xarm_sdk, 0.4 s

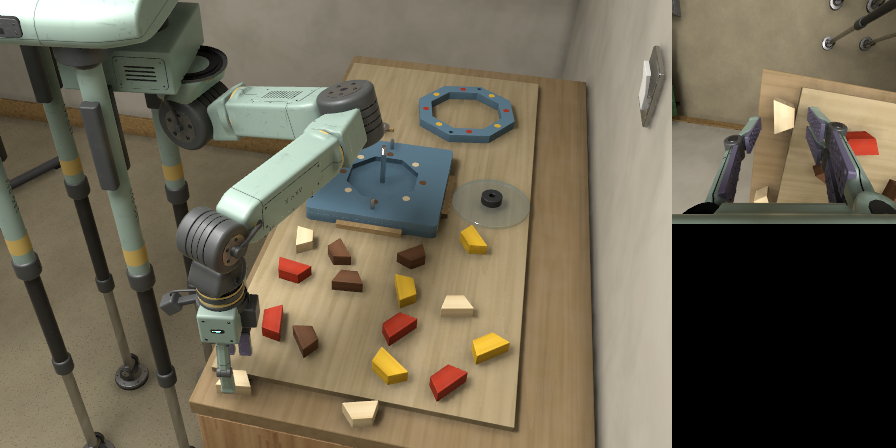R 388 -491 915, 0 0 -100, -3 100 0, 58. Base. Camera 616 -1156 1771, -8 76 -65, 99 11 0
arm.set_servo_cartesian([388.2, -491.0, 914.7, 179.8, 0.2, -178.2])
arm.set_gripper_position(409)
base.move(0.0, 0.0, 0.0)

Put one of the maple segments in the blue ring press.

arm.set_servo_cartesian([388.6, -490.8, 910.4, 180.0, 0.2, -178.1])
arm.set_gripper_position(321)
base.move(-0.2, 0.0, 0.0)
